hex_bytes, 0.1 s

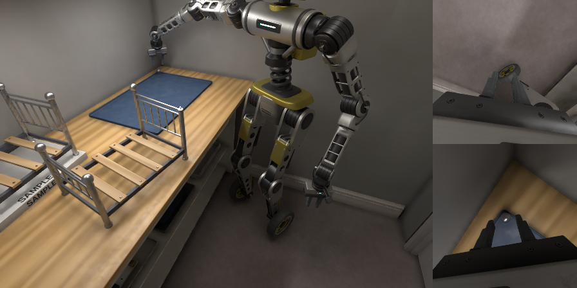R -370 552 1541, -14 94 31, 91 -1 42, 45. L 450 918 723, 0 100 0, -99 0 13, 30. Base. Camera 1430, 0 62 79, 100 0 0

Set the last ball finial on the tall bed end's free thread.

7DB7F6889813824807969800800800800800800B98800800800
